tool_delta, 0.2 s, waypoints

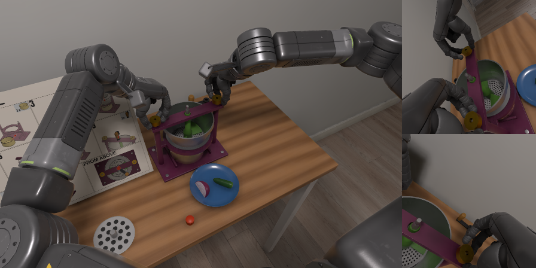R 58 481 558, 1 100 -1, -45 1 90, 19, tips 6 31 123, 24 71 125, 5 60 123, -10 41 59, -22 40 53. L -103 479 474, -1 100 -1, -71 -1 -70, 24, tips 19 -25 125, 24 -64 125, 6 -65 125, -10 -41 58, -22 -40 53. Base. Camera 666, 2 75 67, 100 -2 0

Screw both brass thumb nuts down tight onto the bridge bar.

R502500499499501445501t504500499i500501500m500502500r500500500l500500500 L501500499501501446502t499501500i499500499m500499500r500500500l500500500
